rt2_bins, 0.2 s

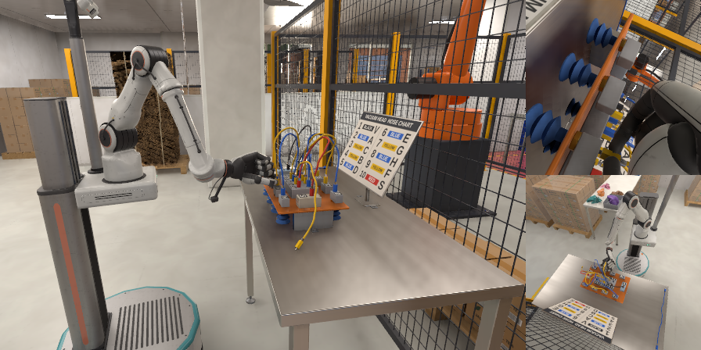R 626 -332 1015, 84 -49 -24, 51 86 4, 0, tips 25 51 154, 26 78 157, 9 64 89, -14 61 80, -31 60 73. Base. Camera 205 -1385 1368, 31 91 -28, 95 -32 -1

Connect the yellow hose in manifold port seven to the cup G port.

0 129 128 125 128 128 128 255 128 128 128 128 128 128 128 128 128 128 128 128 128 128 128 128 128 128
